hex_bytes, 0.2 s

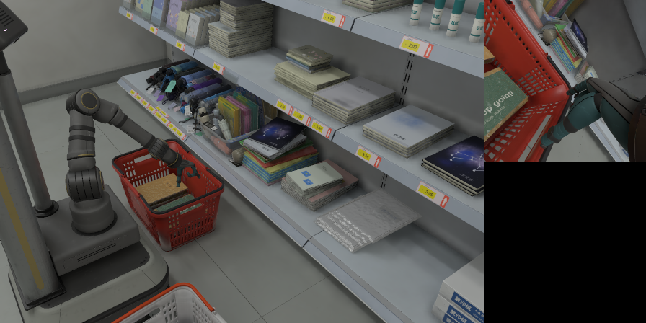R -216 1064 1437, 9 99 -11, 81 -1 59, 60, tips 13 -11 103, 13 88 104, 5 36 63. Base. Camera 1378, 0 56 83, 100 0 0

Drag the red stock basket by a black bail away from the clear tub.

7E57E992C800800800411800800800800800800800800800800800800
